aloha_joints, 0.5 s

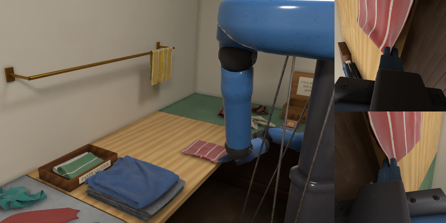R joints -2 5 72 50 -43 -158, 586 -80 23, 60 55 -58, 43 39 81, 3. L joints -49 10 67 -55 -83 12, 475 40 23, 60 55 -58, -43 -40 -81, 3. Torso joints 751. Base. Camera -811 684 769, 91 -25 -33, -26 -97 2
[-0.849, 0.166, 1.169, -0.956, -1.453, 0.205, 0.03, -0.038, 0.090, 1.265, 0.875, -0.749, -2.749, 0.03, 0.751, 0.000, 0.000, 0.000]

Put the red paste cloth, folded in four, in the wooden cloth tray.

[-0.739, 0.111, 1.495, -0.845, -1.515, -0.091, 0.00, -0.108, 0.141, 1.457, 0.572, -0.938, -2.382, 0.00, 0.751, 0.000, 0.000, 0.000]
